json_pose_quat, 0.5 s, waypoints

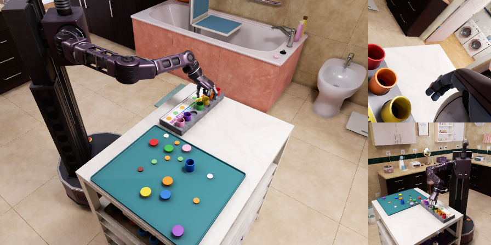R 631 -296 91, -2 -7 -100, 91 -41 1, 56, tips 13 4 105, 19 73 105, 5 73 105, -8 34 51, -18 33 46. Base. Camera 365 -1249 823, 13 73 -67, 99 -16 1
{"arm": {"position": [0.631, -0.296, 0.091], "rotation": [0.025, 0.840, 0.542, -0.028], "gripper": 0.056, "thumb": [0.013, 0.004, 0.105], "index": [0.019, 0.073, 0.105], "middle": [0.005, 0.073, 0.105], "ring": [-0.008, 0.034, 0.051], "little": [-0.018, 0.033, 0.046]}, "base": [0.000, 0.000, 0.000]}

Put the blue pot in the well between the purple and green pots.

{"arm": {"position": [0.558, -0.477, 0.094], "rotation": [0.011, 0.893, 0.450, -0.012], "gripper": 0.055, "thumb": [0.013, 0.005, 0.105], "index": [0.019, 0.073, 0.106], "middle": [0.005, 0.074, 0.105], "ring": [-0.008, 0.034, 0.055], "little": [-0.018, 0.033, 0.049]}}
